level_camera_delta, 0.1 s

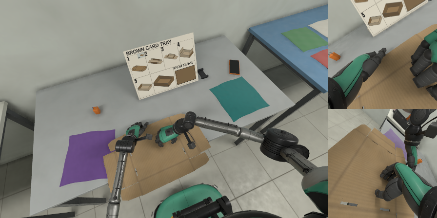R -13 784 258, -1 100 0, -98 -1 -21, 43, tips 16 18 124, 21 75 126, 4 76 126, -12 75 122, -28 77 109. L -148 798 305, 23 97 5, 23 0 -97, 0, tips 64 -96 80, 23 -81 105, 5 -84 111, -13 -78 106, -32 -69 91. Base. Camera 1601, -3 86 51, 100 4 0

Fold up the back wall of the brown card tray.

R502515501500500499501t495504499i500503500m499509503l500500500 L503498503500496500500t500500499i500500499m500501501r500500500l501501498 B500500500
